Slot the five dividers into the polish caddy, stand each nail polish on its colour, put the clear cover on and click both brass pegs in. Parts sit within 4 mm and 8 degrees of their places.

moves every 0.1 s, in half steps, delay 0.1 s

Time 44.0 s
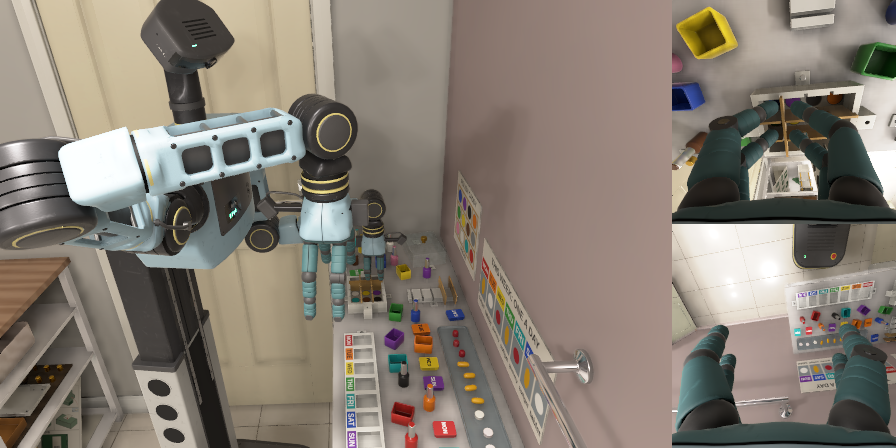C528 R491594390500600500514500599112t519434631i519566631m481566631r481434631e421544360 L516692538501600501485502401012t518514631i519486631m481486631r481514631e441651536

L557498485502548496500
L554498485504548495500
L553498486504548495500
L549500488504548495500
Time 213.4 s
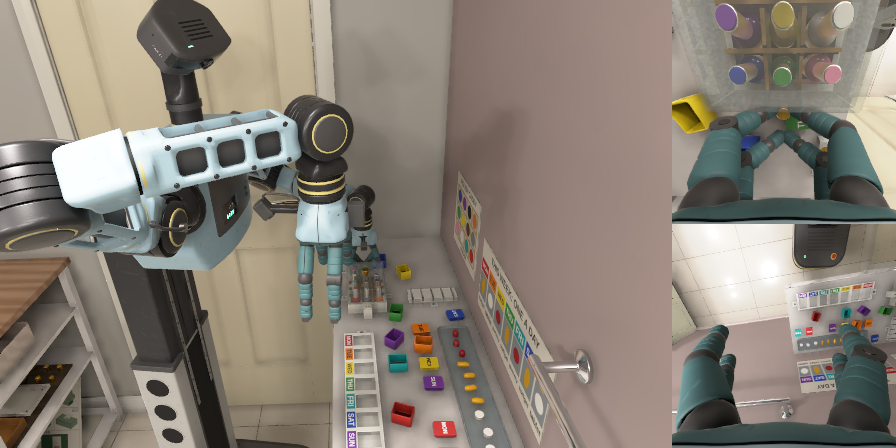C528 R489594389500600500514500599112t519434631i519566631m481566631r481434631e420544360 L507697558502600499400502499006t519511629i519488630m481495629r481505630e436629585

L496506505t500502500i500498500m500498500r500502500
L498500504t500504500i500497500m500497500r500504500
L497492502
L497482502
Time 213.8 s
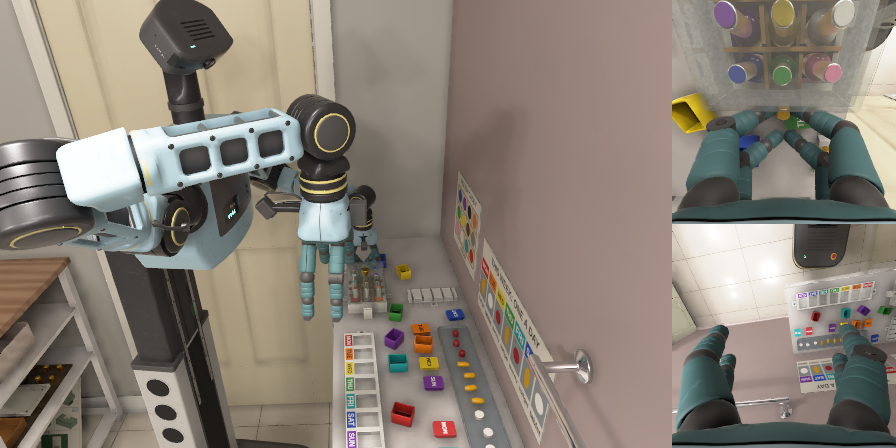C528 R490594390500600500514500599112t519434631i519566631m481566631r481434631e420545360 L507697558501600499400501499012t519514629i519486630m481492630r481508630e436629585

L496474500t500499500i500499500
L496472500t500498500m500498500r500501500
L497480499t500500501i500500501m500493501r500506501
Lt500502502i500499501m500493501r500507501
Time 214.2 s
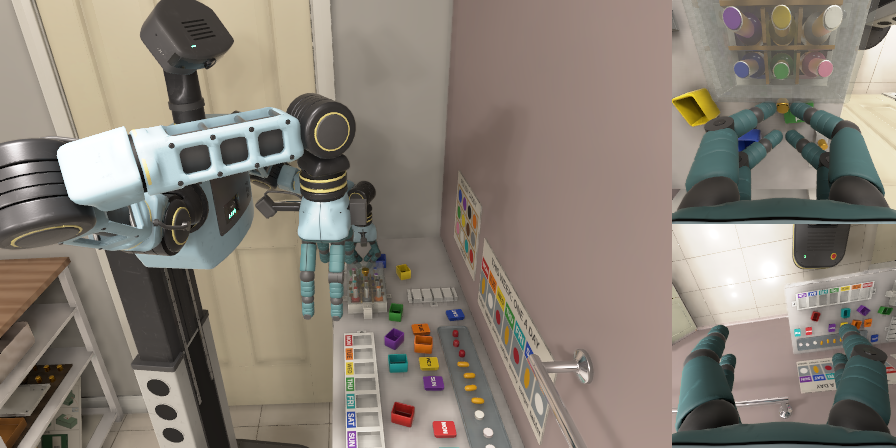C528 R490594390500600500514500599112t519434631i519566631m481566631r481434631e420545360 L506693558501600500400501499013t519514629i519484630m481491630r481510630e436628586

Lm500494501
Lt500502501
hold
Li500499500m500499500r500501500
Lm500499500
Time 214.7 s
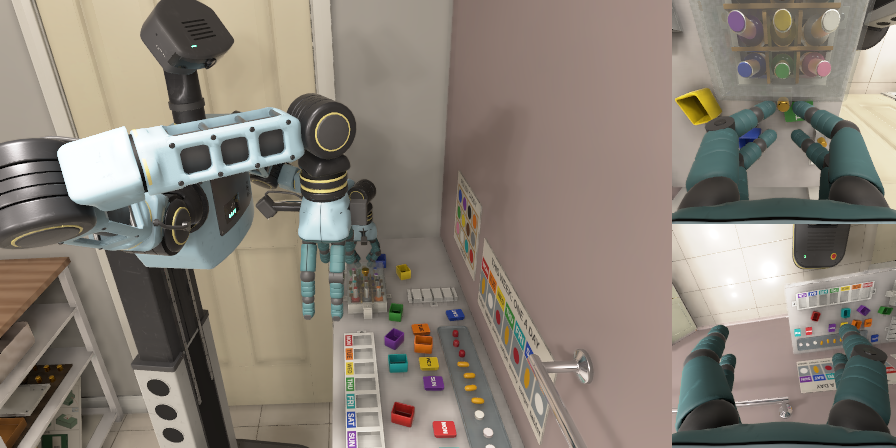C528 R490594390500600500514500599112t519434631i519566631m481566631r481434631e420544360 L507693558500600500400500499017t519517631i519484631m481484631r481516631e436627586

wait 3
L499500503t500503500i500497500m500497500r500503500
L499502506
L499508506t500503500
L499514503
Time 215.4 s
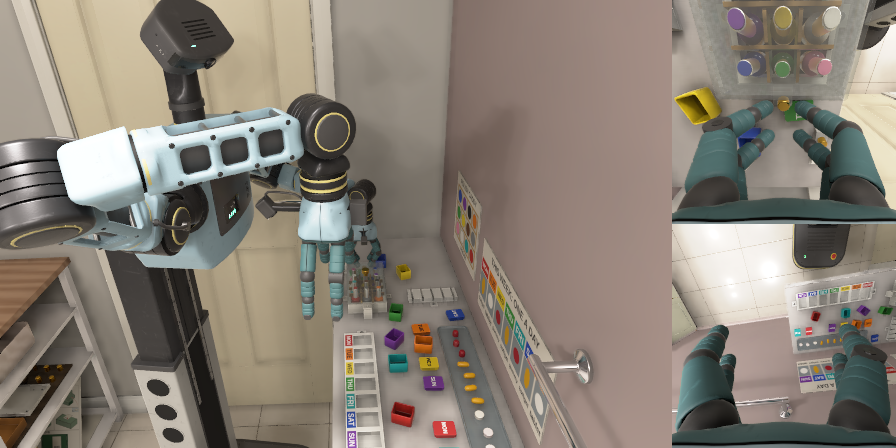C528 R490594390500600500514500599112t519434631i519566631m481566631r481434631e420545360 L507693559500600500400500499023t519519631i519480631m481481631r481519631e436627586

L498516501
L499516498
L497512499
hold
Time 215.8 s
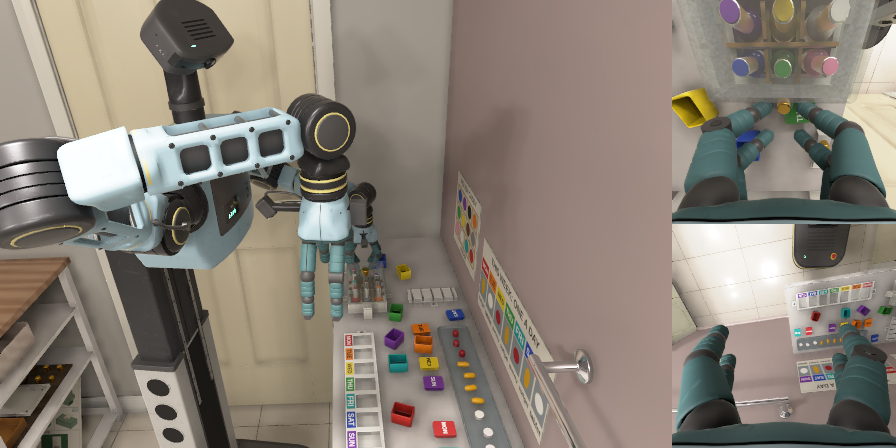C528 R490594390500600500514500599112t519434631i519566631m481566631r481434631e420545360 L507695559500600500400500499024t519520631i519480631m481480631r481520631e436628585

hold
hold
Lt500495500i500505500m500505500r500495500
hold
Lt500495500m500505500r500495500
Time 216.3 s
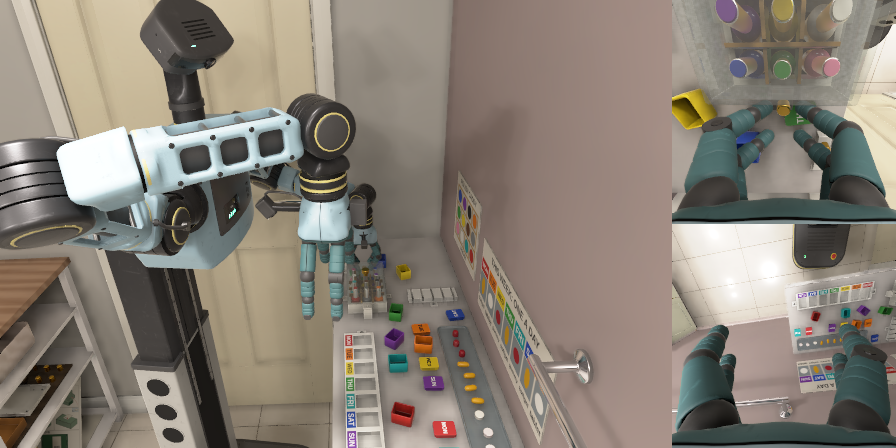C528 R490594390500600500514500599112t519434631i519566631m481566631r481434631e420545360 L507696559500600500400500499020t519518631i519482631m481482631r481518631e436628585

Lt500495500i500505500m500505500r500495500
Lt500495500i500505500m500505500r500495500
Lt500495500m500505500r500495500
Lt500500499i500499500m500505500r500495500
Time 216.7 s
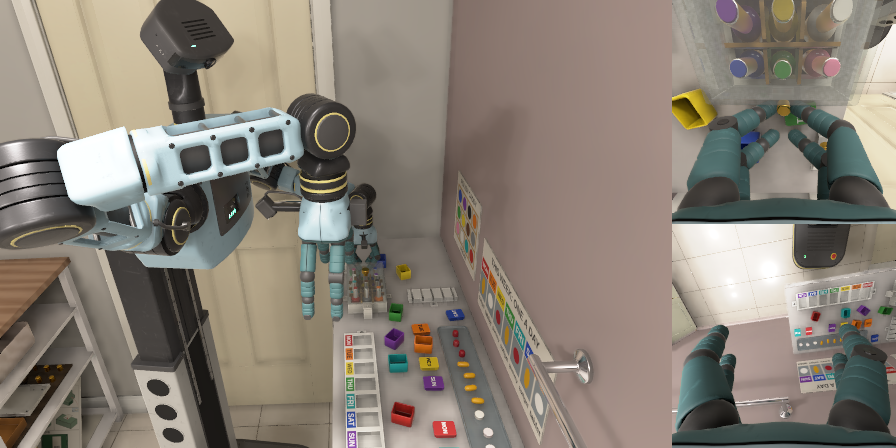C528 R490594390500600500514500599112t519434631i519566631m481566631r481434631e420545360 L507696559500600500400500499011t519513632i519486631m481488631r481512631e436628585

Lm500505500r500495500
Lm500505500r500495500
Lt500499500i500503499m500501499r500499499
Lt500495499i500508497m500505497r500495497
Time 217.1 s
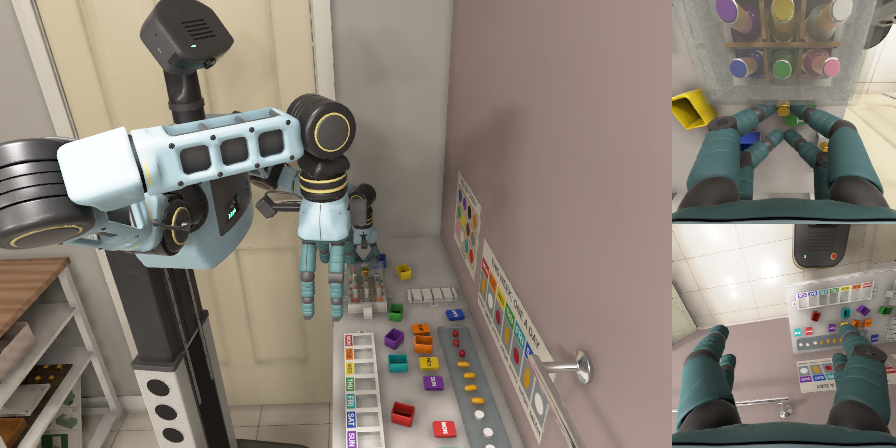C528 R490594390500600500514500599112t519434631i519566631m481566631r481434631e420545360 L507696559500600500400500499010t519512631i519486631m481493630r481507630e436628585

Lt500492498i500513496m500509495r500490495
Lt500491496i500514494m500511494r500488494
Li500513495
Li500513495m500511495
Lt500492497
hold
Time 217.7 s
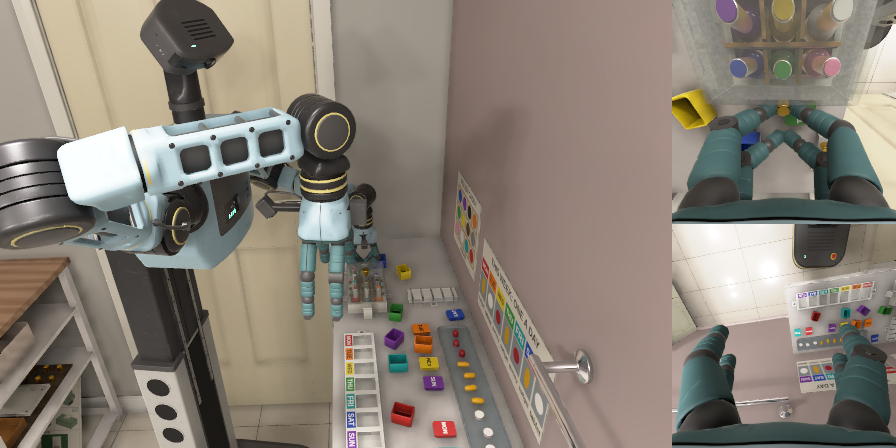C528 R490594390500600500514500599112t519434631i519566631m481566631r481434631e420545360 L507696559500600500400500499008t519512630i519487631m481494630r481506630e436628585

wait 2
L499498498
hold
L500498496
L500500496
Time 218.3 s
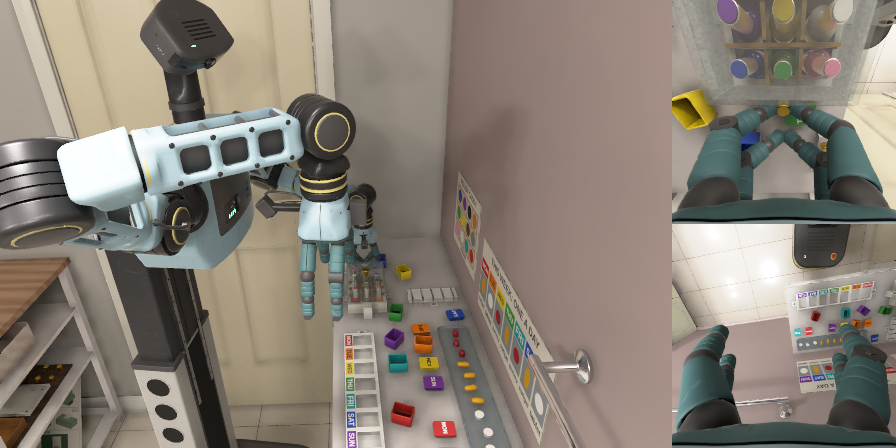C528 R490594390500600500514500599112t519434631i519566631m481566631r481434631e420545360 L507696559500600500400500499009t519512630i519487631m481494630r481506630e436628585

hold
hold
hold
Lt500496499i500507498m500505498r500495498
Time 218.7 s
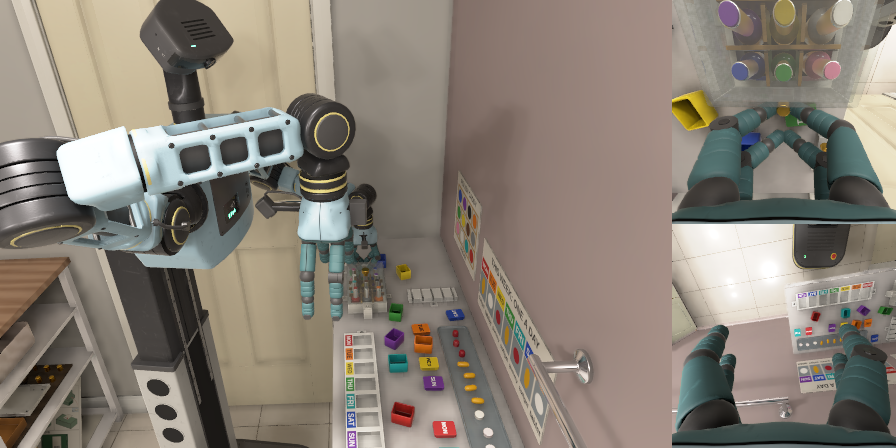C528 R490594390500600500514500599112t519434631i519566631m481566631r481434631e420545360 L507696558500600500400500499008t519512630i519487631m481494630r481506630e436629585

L499498498t501500500i500499500m500499500r500499500
Lt500502500i500498500m500498500r500502500
Lt500504500i500496500m500496500r500504500
Lt500504500i500496500r500504500
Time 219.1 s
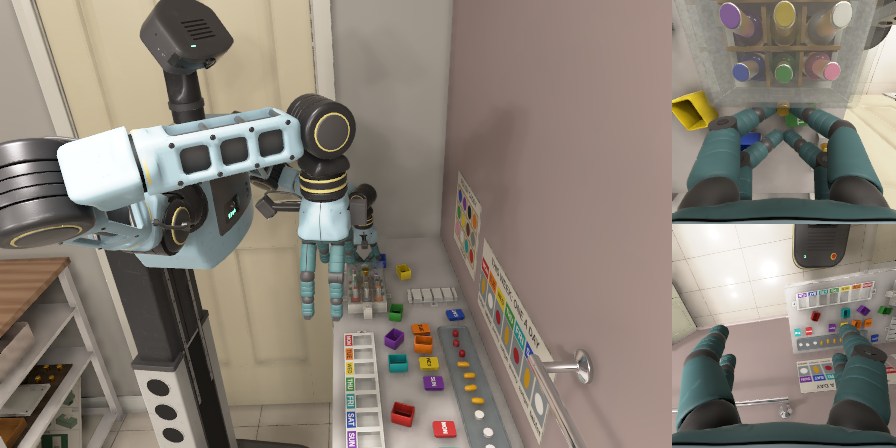C528 R490594390500600500514500599112t519434631i519566631m481566631r481434631e420544360 L507696558500600500400500499012t519513631i519485631m481492630r481507630e436629585

Lt500503500i500498500m500497500
Lt500501500m500494500r500507500
hold
L498496501i500501500m500495501
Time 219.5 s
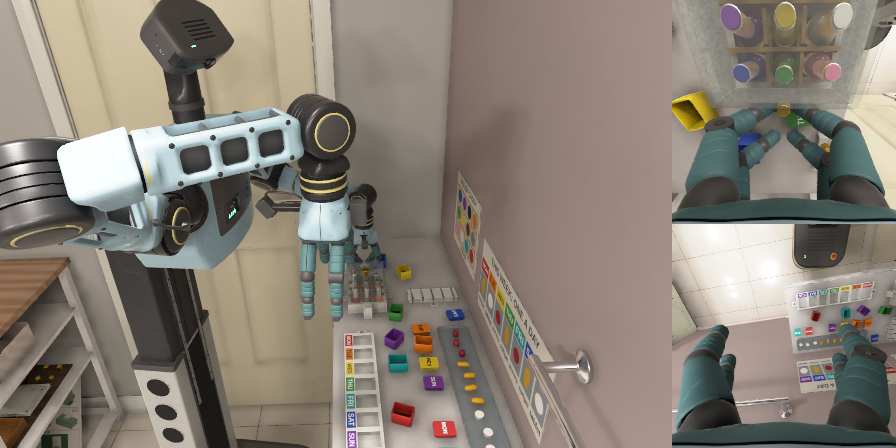C528 R490594390500600500514500599112t519434631i519566631m481566631r481434631e420545360 L507696558500600500400500499018t519517631i519482631m481486630r481514630e436629585

L497490499r500503501
L497484499m500498501
L497480499
L498482501
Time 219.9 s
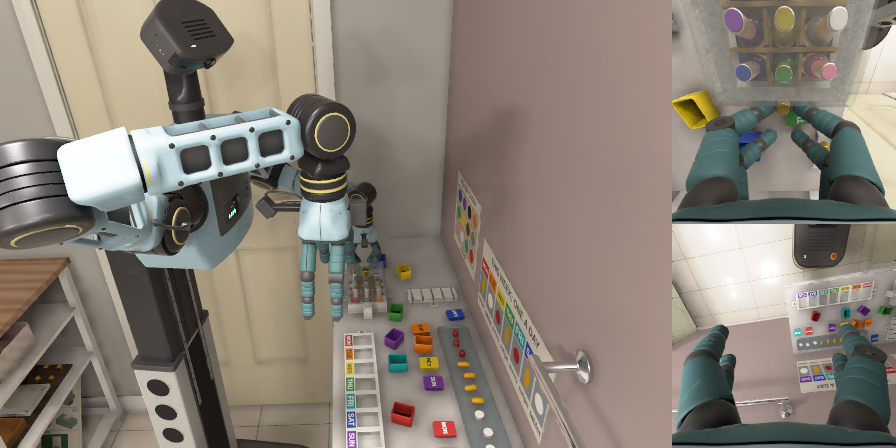C528 R490594390500600500514500599112t519434631i519566631m481566631r481434631e420545360 L507694558500600500400500499017t519517631i519483631m481484631r481516631e436628585

L498488501
hold
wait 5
Lt500493501i500507500
hold
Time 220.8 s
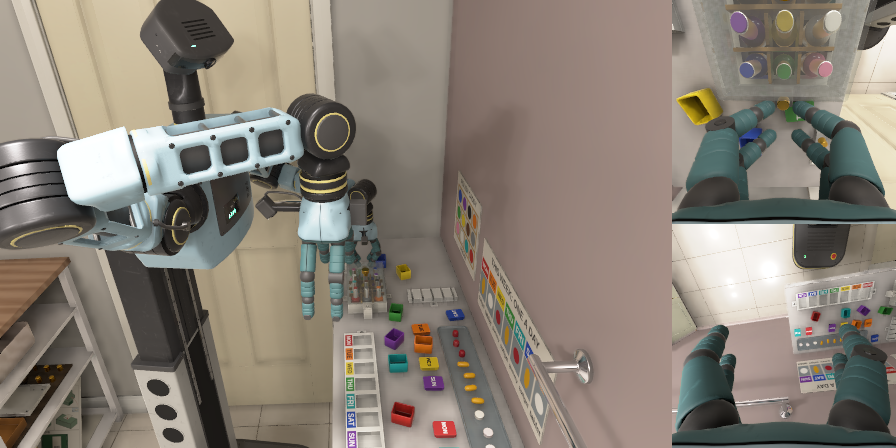C528 R490594390500600500514500599112t519434631i519566631m481566631r481434631e420545360 L507692558500600500400500499017t519517631i519483631m481484631r481517631e436628586

Lt500494500
hold
hold
Li500501500
hold
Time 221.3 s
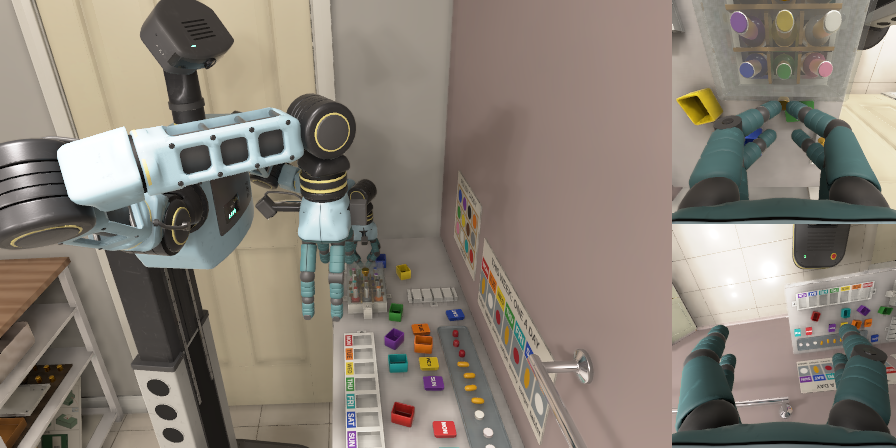C528 R490594390500600500514500599112t519434631i519566631m481566631r481434631e420545360 L507692558500600500400500499003t519509631i519490631m481484631r481517631e436628586

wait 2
L498500501
L499502503
L499506503
L499508503
L498508501i500501499
L496510500
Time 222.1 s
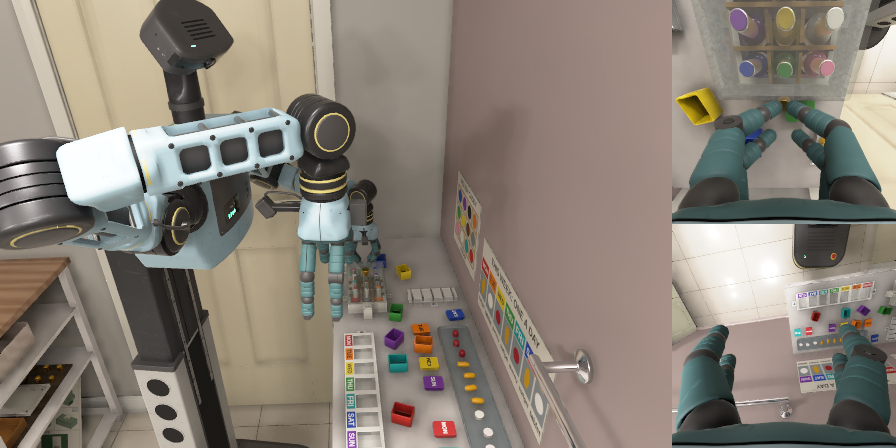C528 R490594390500600500514500599112t519434631i519566631m481566631r481434631e420545360 L507693558500600500400500499003t519509631i519490631m481484631r481517631e436628586

L496512500
L496514500t499501501
L497514502i500501501
hold
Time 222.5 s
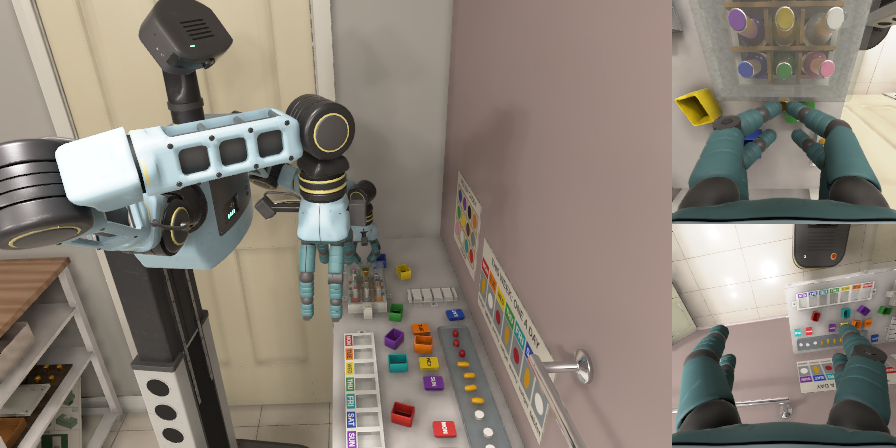C528 R490594390500600500514500599112t519434631i519566631m481566631r481434631e420544360 L507693558501600500400501499003t519509631i519490630m481484631r481517631e436628586

hold
L495516503
L495520503
L494520502
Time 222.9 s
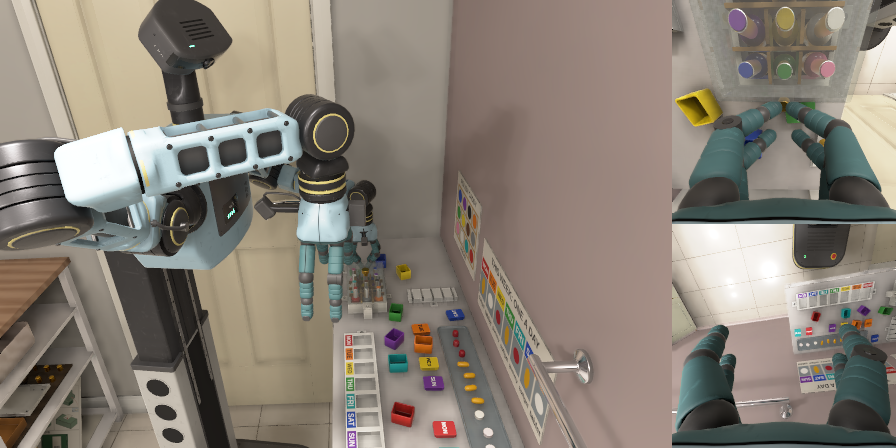C528 R490594390500600500514500599112t519434631i519566631m481566631r481434631e420544360 L507693558501600499400501499003t518509631i519490631m481484631r481517631e436628586

Lt501500500
Lt502499499
Lt503498499i500504500
Lt502497498i500505500
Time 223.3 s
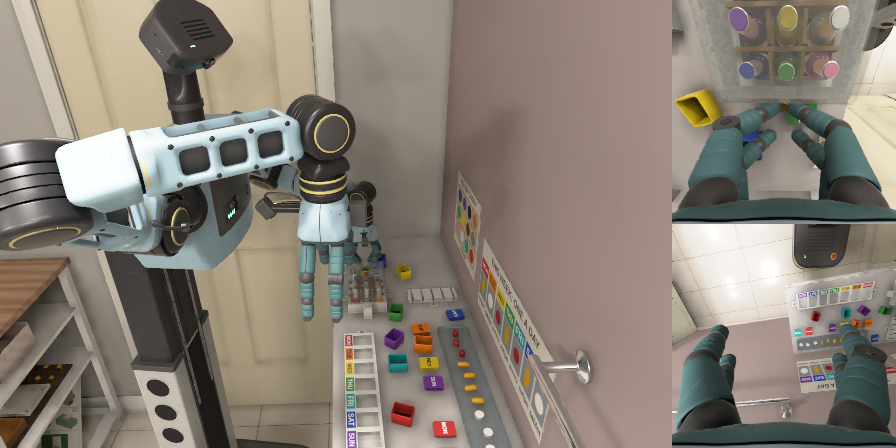C528 R490595390500600500514500599112t519434631i519566631m481566631r481434631e420544360 L508694558501600499400501499006t519511631i519489631m481484631r481517631e436628585

Lt501496499
L489516502t499495499
L488520503
hold
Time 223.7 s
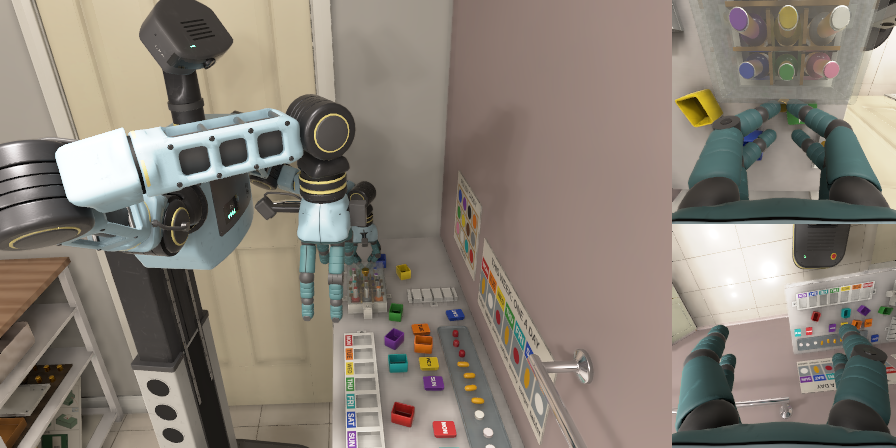C528 R490594390500600500514500599112t519434631i519566631m481566631r481434631e420545360 L507694558502600499400502499005t520510631i519489631m481484631r481517631e436628586

Lt499500500i500503500
L489520505t498501500i500505500
Lt497501499i500506500
Li500505501
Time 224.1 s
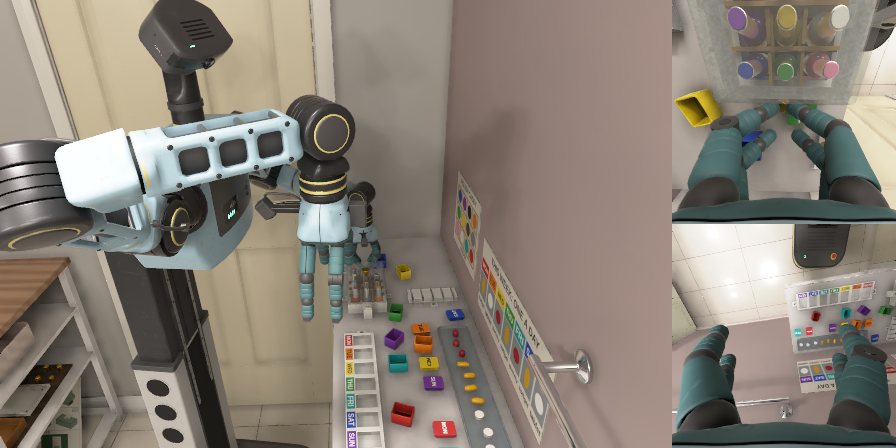C528 R490595389500600500514500599112t519434631i519566631m481566631r481434631e420544360 L507694558502600499400502499006t518510631i519488631m481484631r481517631e436628586

Lt499499499
Li500504501
L488514503i500501500
L488510500t500501500i500499500m500499500r500501500
L488506500t500504500i500497500m500496500r500504500
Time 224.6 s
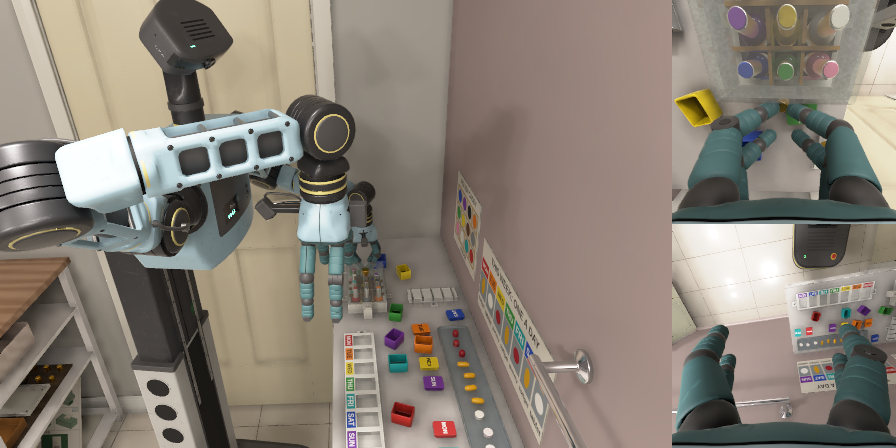C528 R490594389500600500514500599112t519434631i519566631m481566631r481434631e420545360 L507694558502600499400502499007t517510631i519487631m481484631r481517631e435628586

L491500501i500497500m500498500r500502500
L493494500m500501500r500501500
L496486500m500501500r500499500
Lm500501500
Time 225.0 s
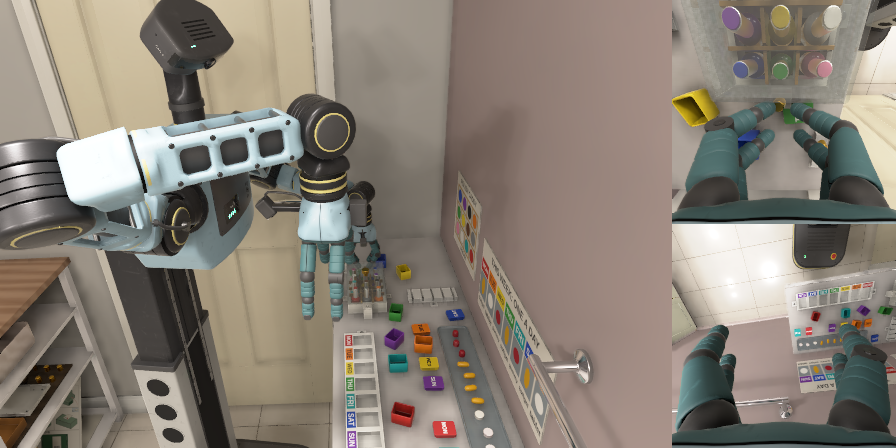C528 R490594390500600500514500599112t519434631i519566631m481566631r481434631e420545360 L506694558501600500400501499015t517514631i519483631m481482631r481519631e435628586

hold
Lt501503500r500499500
hold
hold
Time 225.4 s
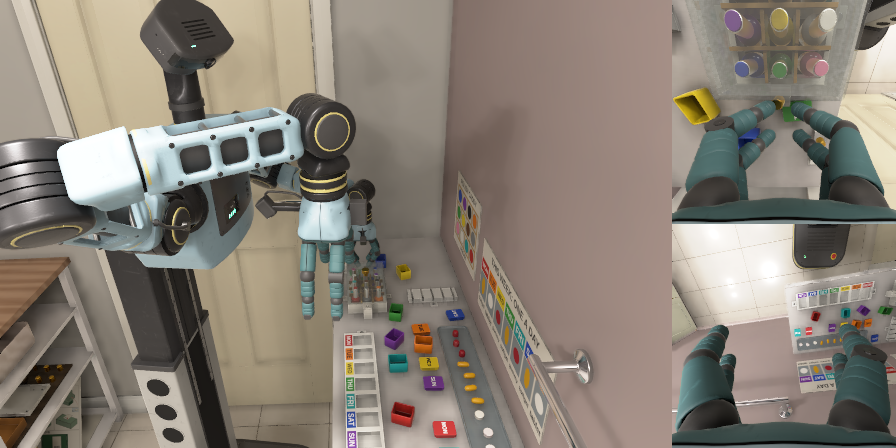C528 R490594390500600500514500599112t519434631i519566631m481566631r481434631e420545360 L506693558500600500400500499016t517516631i519483631m481482631r481518631e436627586

hold
Lt501500501
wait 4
L504500500t500503500i500497501m500498500r500502500
L512502500
L512508500m500498500r500502500
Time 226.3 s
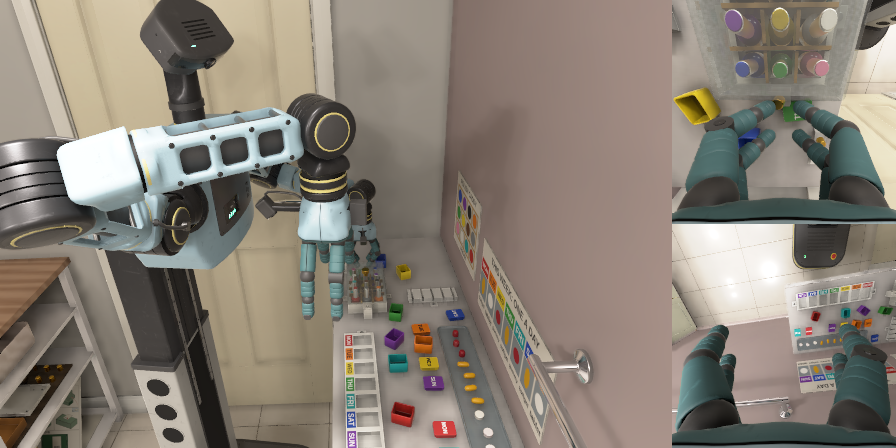C528 R490594390500600500514500599112t519434631i519566631m481566631r481434631e420545360 L506693558500600500400500499018t519518632i519483631m481482631r481518631e436627586

L504514500i500498500
L500516500
L497516499
L497512499
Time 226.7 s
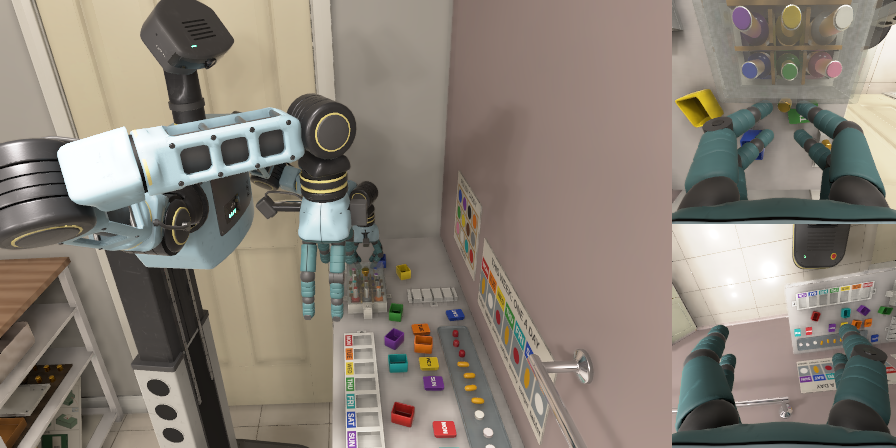C528 R490594390500600500514500599112t519434631i519566631m481566631r481434631e420545360 L508694558500600500400500499023t519520632i519480631m481480631r481520631e437628585

hold
hold
hold
hold
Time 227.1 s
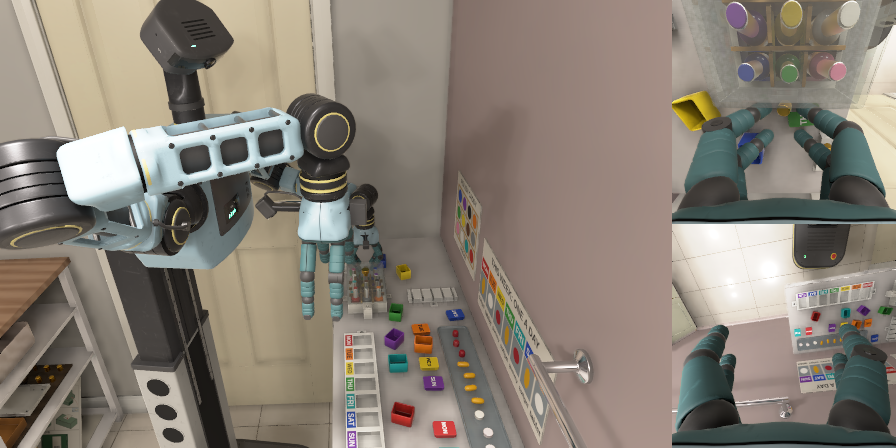C528 R490594390500600500514500599112t519434631i519566631m481566631r481434631e420545360 L508696558500600500400500499024t519520632i519480631m481480631r481520631e437629585

Lt500494500i500506500m500506500r500494500
hold
Lt500494500r500494500
Lt500493500i500506500m500506500r500494500
Lt500498500i500506500m500506500r500494500
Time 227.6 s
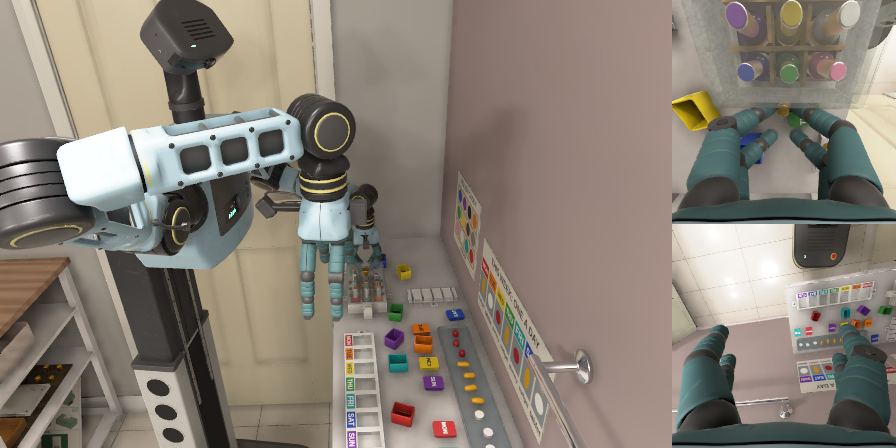C528 R490594390500600500514500599112t519434631i519566631m481566631r481434631e420545360 L508696558500600500400500499013t519514632i519485631m481486631r481514631e437629585

Lt500499499i500501500m500506500r500494500
Lm500506500r500494500
Lm500506500r500494500
Lt500495498i500508497m500504498r500496498
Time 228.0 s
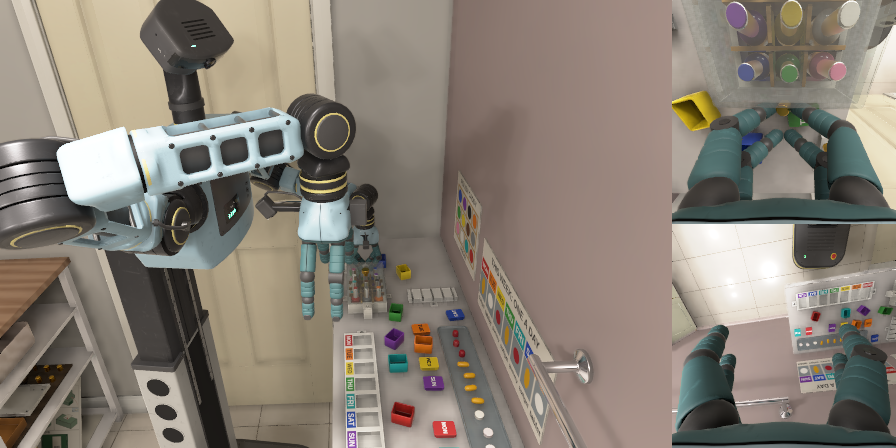C528 R490594390500600500514500599112t519434631i519566631m481566631r481434631e420545360 L508696558500600500400500499012t519514631i519485632m481493632r481507632e437629585

Lt500491497i500513495m500508495r500492495
Lt500489496i500517493m500511493r500488493
hold
L498498501
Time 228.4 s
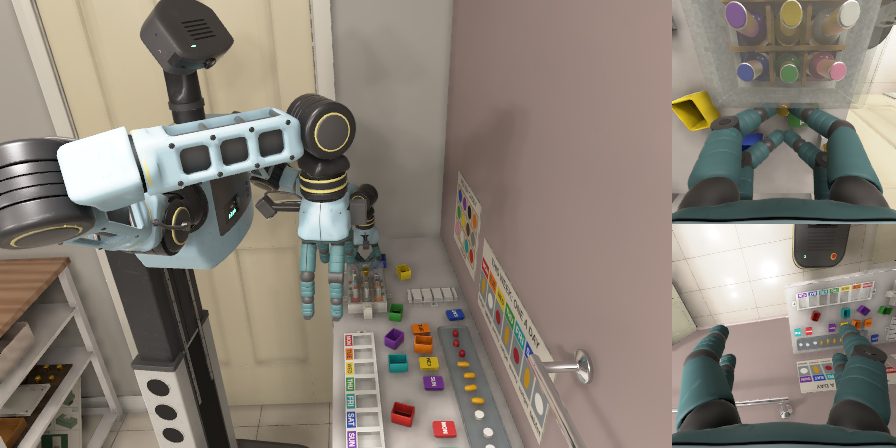C528 R490594390500600500514500599112t519434631i519566631m481566631r481434631e420545360 L508696558500600500400500499009t519512631i519487631m481494630r481505630e437629585

hold
hold
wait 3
L497498499
L494498499
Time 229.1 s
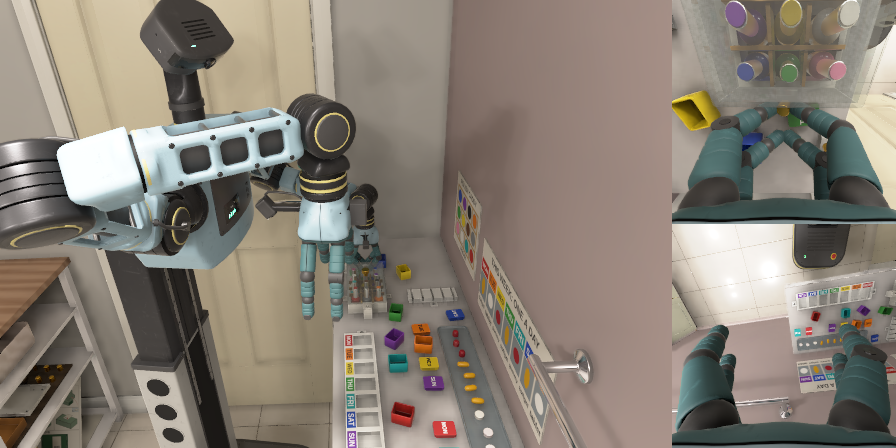C528 R490594390500600500514500599112t519434631i519566631m481566631r481434631e420545360 L508696558500600500400500499009t519513631i519487631m481494630r481505630e437629585

L493498500
L492500498
L492500498
hold
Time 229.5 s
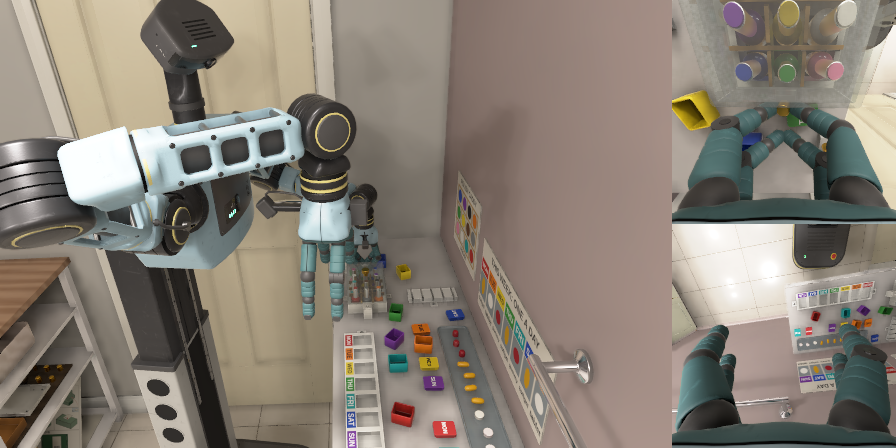C528 R490594390500600500514500599112t519434631i519566631m481566631r481434631e420545360 L507696558500600500400500499009t519512631i519487631m481494630r481505630e437629585

hold
hold
L496500500t500495498i500508497m500505497r500495497
Lt500501500i500501500m500501500r500501500
Lt500502500i500498500m500498500r500502500
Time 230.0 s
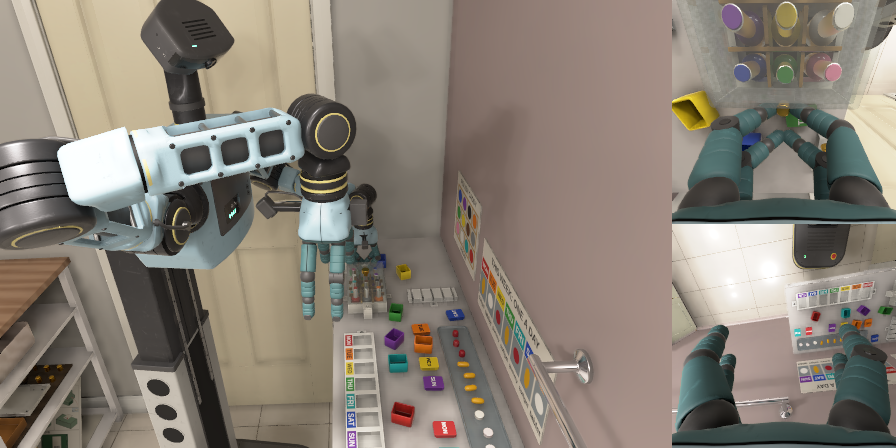C528 R490594390500600500514500599112t519434631i519566631m481566631r481434631e420545360 L507696558501600500400501499009t519512631i519487631m481494630r481506630e436628585

Lt500504500i500496500m500496500r500504500
Lt500506500i500495499m500492500r500508500
Lt500503500m500492500r500508500
Li500499500m500494501r500507501
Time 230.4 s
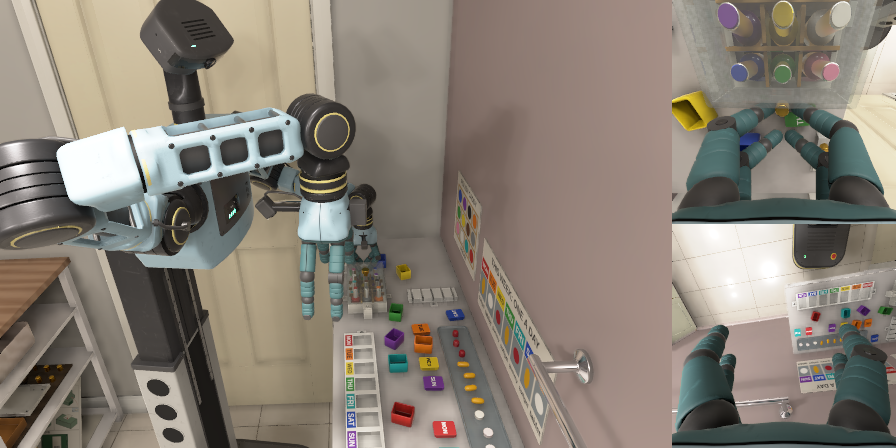C528 R490594390500600500514500599112t519434631i519566631m481566631r481434631e420545360 L507696558500600500400500499017t519516631i519483631m481490630r481510630e436628585

Li500501500m500496501
L497494499
L497488499
L498482501
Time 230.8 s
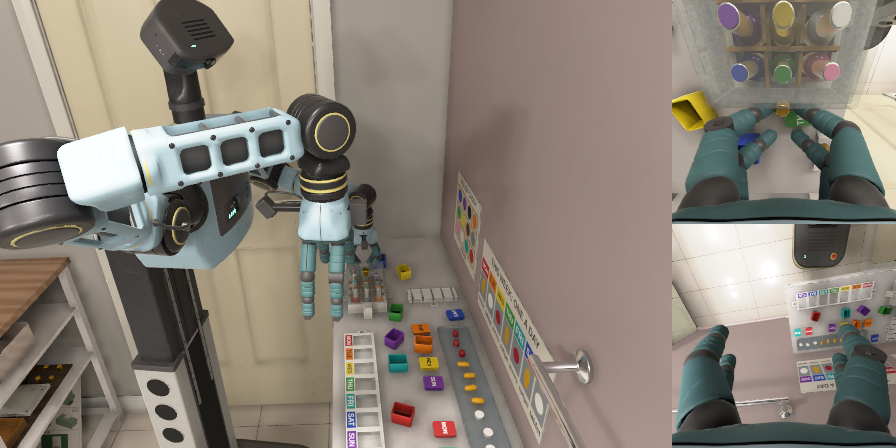C528 R490594390500600500514500599112t519434631i519566631m481566631r481434631e420545360 L507696558500600500400500499019t519517631i519482631m481484631r481516631e436628585

L498480501
L498482501
hold
hold
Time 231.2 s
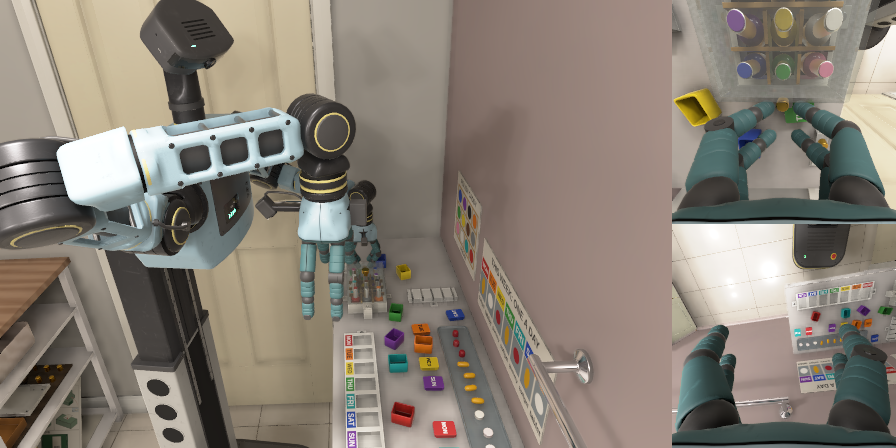C528 R490594390500600500514500599112t519434631i519566631m481566631r481434631e420545360 L507693558500600500400500499019t519517631i519482631m481483631r481516631e436628586

hold
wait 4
Lt500492500i500506500
hold
Li500506500
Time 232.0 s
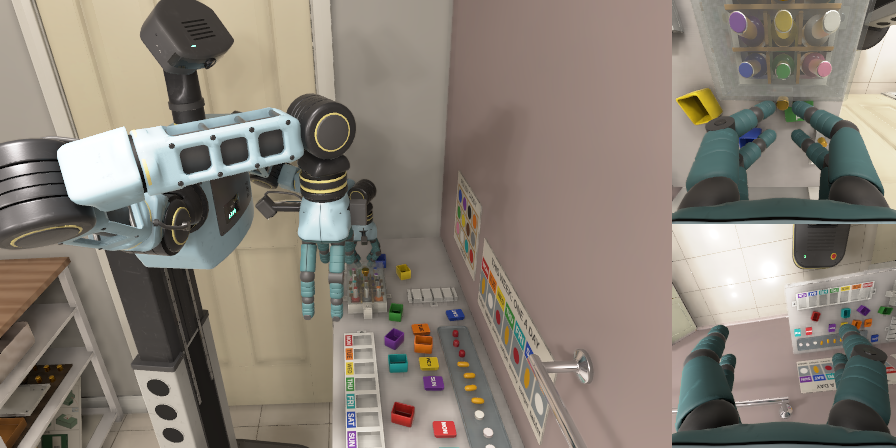C528 R490594390500600500514500599112t519434631i519566631m481566631r481434631e420545360 L507692558500600500400500499009t519512631i519486631m481483631r481516631e436627586

Li500504500
Li500503500
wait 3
Li500502500
hold
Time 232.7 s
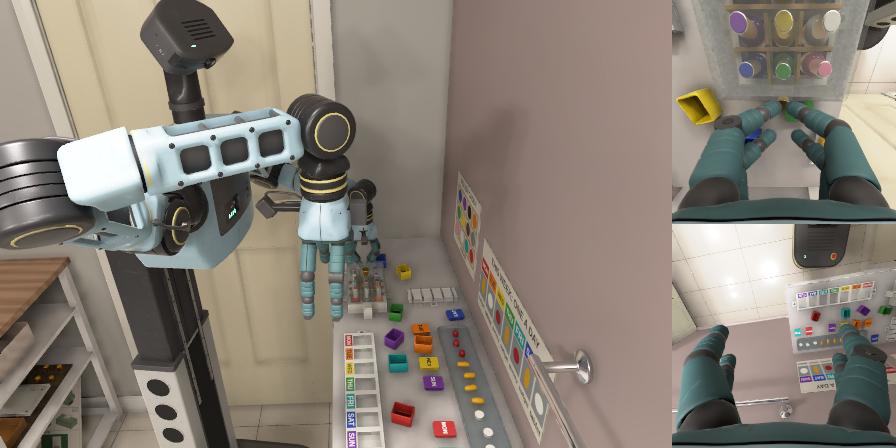C528 R490594390500600500514500599112t519434631i519566631m481566631r481434631e420545360 L507692558500600500400500499003t519509631i519490631m481483631r481516631e436627586

Li500503499
hold
hold
L498500501i500501499
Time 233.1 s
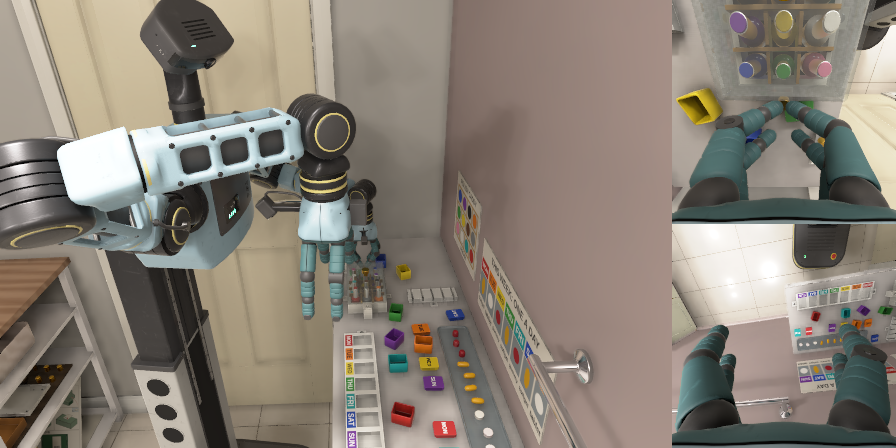C528 R490594390500600500514500599112t519434631i519566631m481566631r481434631e420545360 L507692558500600500400500499002t519509631i519492631m481483631r481516631e436627586

L499502503i500500499
L499506503i500499500
L498508501i500498501
L498508501i500497502
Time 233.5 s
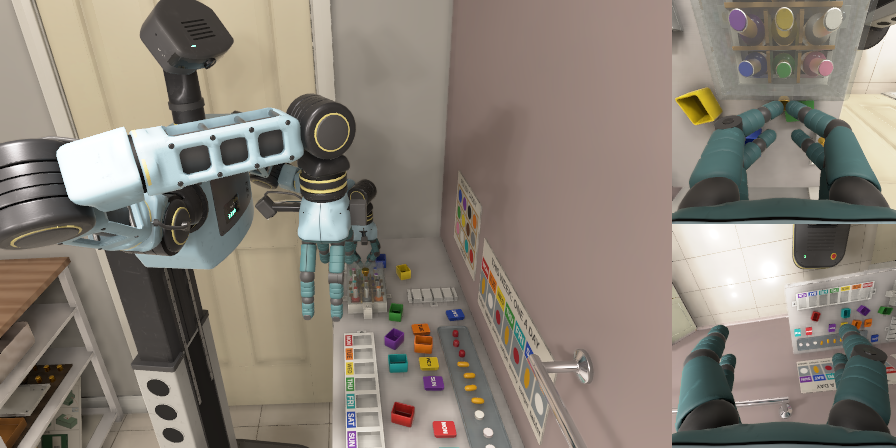C528 R490594390500600500514500599112t519434631i519566631m481566631r481434631e420545360 L507693558500600500400500499001t519509631i519492630m481483631r481516631e436627586

L497510499t500501500i500496502
L497512499t500501501i500495503
L496516500t500502501
Lt500503502
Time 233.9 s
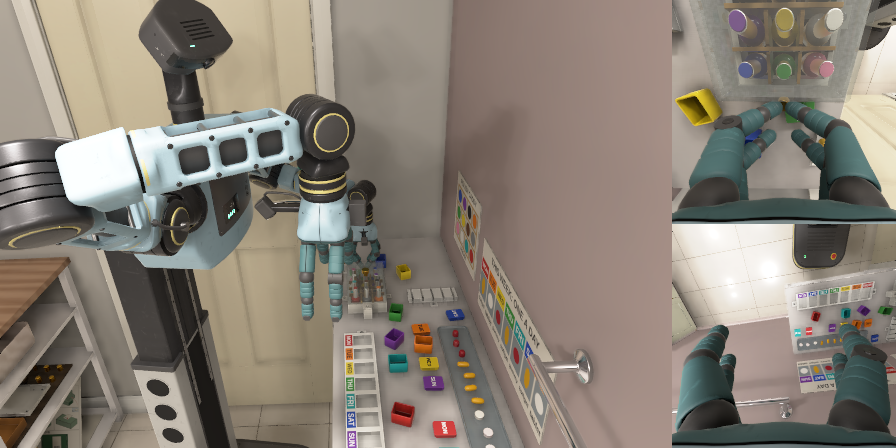C528 R490594390500600500514500599112t519434631i519566631m481566631r481434631e420544360 L507693558501600500400501499003t519509631i519490631m481483631r481516631e436628586

Li500497502
Lt500499499i500505498
Lt500498499i500510496
Li500512495
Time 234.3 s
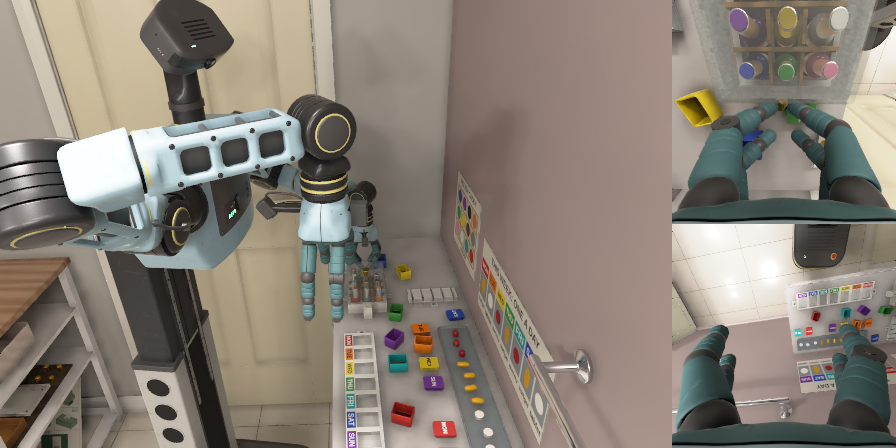C528 R490594390500600500514500599112t519434631i519566631m481566631r481434631e420544360 L507694558501600500400501499008t519510632i519486632m481483631r481516631e436628586

hold
L491506501t500508500i500495500
L491502501i500494500
L491496501t500506500i500494500
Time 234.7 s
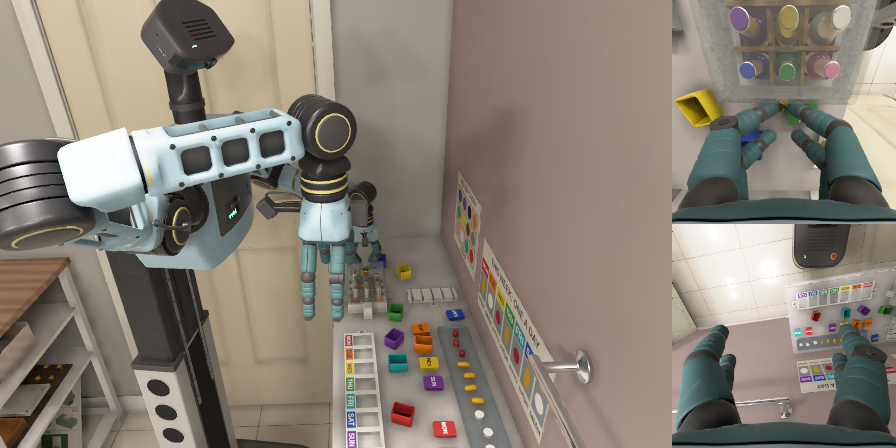C528 R490594390500600500514500599112t519434631i519566631m481566631r481434631e420545360 L507694558501600500400501499014t519515631i519484631m481483631r481516631e436628586

L496488500i500496500
L497486499
hold
Li500501500
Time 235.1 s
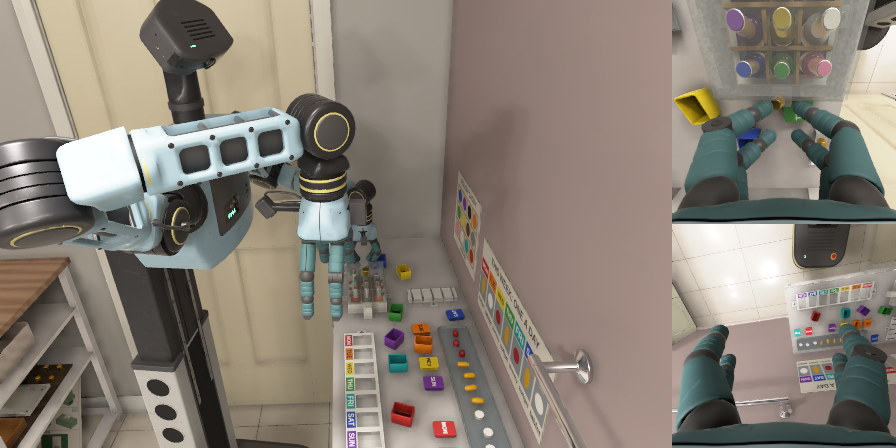C528 R490594390500600500514500599112t519434631i519566631m481566631r481434631e420545360 L507693558500600500400500499020t519517631i519481631m481483631r481516631e436627586

Li500502500
hold
hold
hold
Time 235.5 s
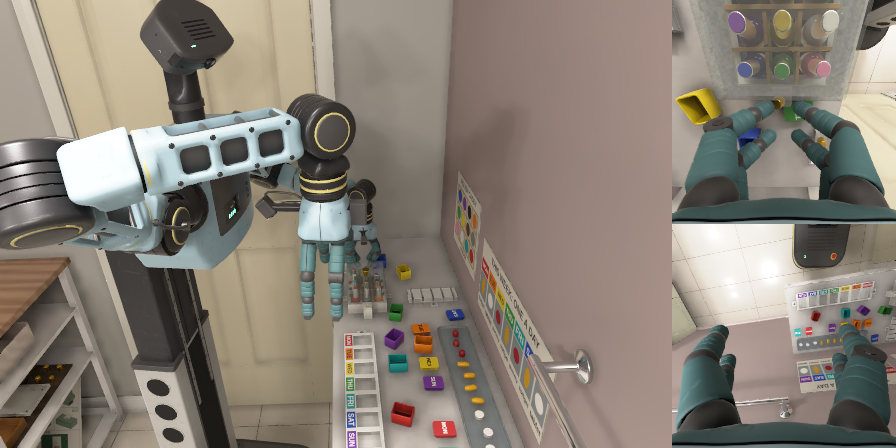C528 R490594390500600500514500599112t519434631i519566631m481566631r481434631e420545360 L507692558500600500400500499018t519517631i519482631m481483631r481516631e436627586

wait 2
L507502500t500503500i500497500m500497500r500504500
L513504501
L513508501m500497500r500503500
L506512501
